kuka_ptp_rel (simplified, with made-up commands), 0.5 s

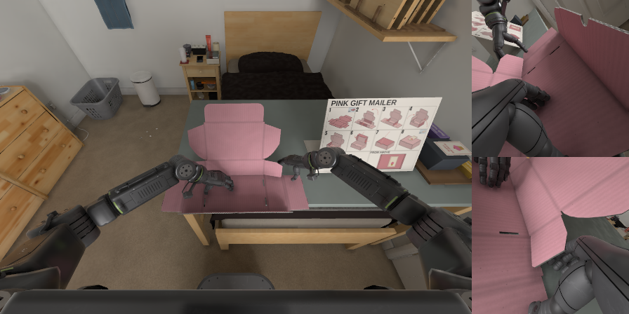R joints 35 48 -54 85 81 -45 -26, 519 -207 821, -8 12 -99, 70 72 3, 55, tips 12 6 104, 18 73 105, 3 73 105, -10 74 102, -23 74 92. L joints 35 37 -61 95 72 -53 -40, 446 66 813, 1 -3 -100, -17 98 -4, 81, tips 13 11 102, 18 -89 104, 3 -89 105, -11 -91 102, -23 -88 86. Torso joints 773. Base. Head 0 52. Camera 126 -1 1437, 62 0 -79, 0 -100 0

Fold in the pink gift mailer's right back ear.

R: PTP_REL {A1 -7.09, A2 -0.70, A3 0.89, A4 22.38, A5 -36.66, A6 -6.24, A7 37.01}
L: PTP_REL {A1 0.06, A2 -0.10, A3 0.01, A4 -0.24, A5 0.14, A6 -0.03, A7 -0.16}
L: GRIP(72.8)
